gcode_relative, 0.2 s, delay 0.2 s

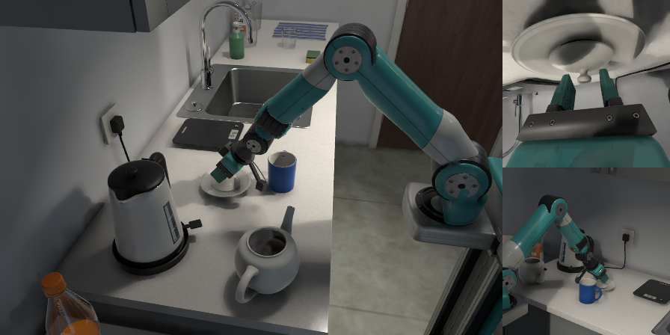R 795 -214 51, 60 -19 -78, 30 95 0, 42. Camera 541 650 720, 16 -79 -59, -98 -19 -1

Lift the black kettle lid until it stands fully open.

G91 G1 X1.8 Y6.5 Z30.0 A0.1 B-0.2 C0.8 S42.0
